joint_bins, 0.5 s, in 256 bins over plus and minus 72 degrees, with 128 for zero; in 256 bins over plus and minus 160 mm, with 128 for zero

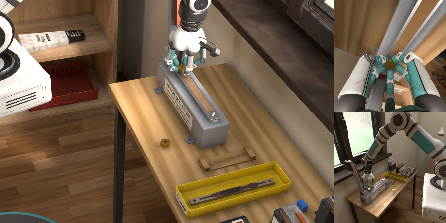R joints 8 40 98 12 41 -155, 620 -45 112, 4 13 -99, -74 67 6, 28, tips 0 -22 147, 21 -7 146, 13 18 146, -13 18 146, -21 -7 147. Torso joints 679. Base. Camera -294 -1063 1051, 50 59 -63, 80 -60 7

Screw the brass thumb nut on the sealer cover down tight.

128 128 128 128 128 122 11 128 136 124 118 131 123 122 119 122 135 119 122 139 131 122 128 128 128 128
